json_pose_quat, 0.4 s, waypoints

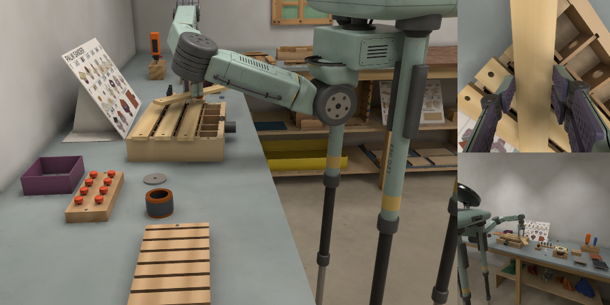R 492 -408 127, 1 0 -100, -46 89 -1, 43. Base. Camera 794 921 455, -28 -88 -38, -95 31 -1
{"arm": {"position": [0.492, -0.408, 0.127], "rotation": [0.003, -0.235, 0.972, -0.002], "gripper": 0.043}, "base": [0.000, 0.000, 0.000]}

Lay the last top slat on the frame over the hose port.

{"arm": {"position": [0.487, -0.292, 0.126], "rotation": [-0.001, -0.455, 0.890, 0.000], "gripper": 0.034}}
